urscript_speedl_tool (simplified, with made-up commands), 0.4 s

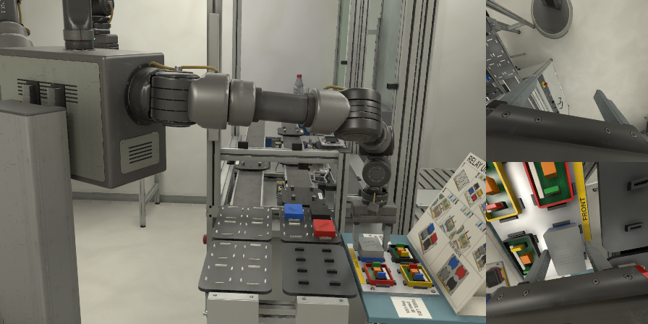R 351 566 1260, 0 100 0, -100 0 5, 66. L -432 161 1590, 0 100 0, -84 0 54, 110. Base. Camera 598, 1 26 97, 100 -2 0

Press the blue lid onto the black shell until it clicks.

right: speedl(in_tool([-0.051, 0.039, -0.105, 0.00, 0.00, 0.00]), a=5)
right: rq_move(102)
left: speedl(in_tool([0.000, 0.000, 0.000, 0.00, 0.00, 0.00]), a=5)
left: rq_move(0)
set_base([0.000, 0.000, 0.000])
